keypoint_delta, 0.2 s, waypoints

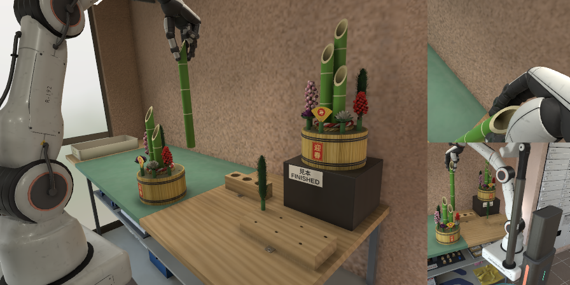R -114 -100 1024, 0 100 0, 54 0 84, 25, tips 21 43 176, 34 89 177, 8 89 177, -15 61 79, -31 60 72. Base. Camera 461, -2 23 97, 100 7 0

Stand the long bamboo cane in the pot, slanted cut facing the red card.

R411518512512500509482501491t504540483i497479492m499481491r500500500l501500500 B500500500
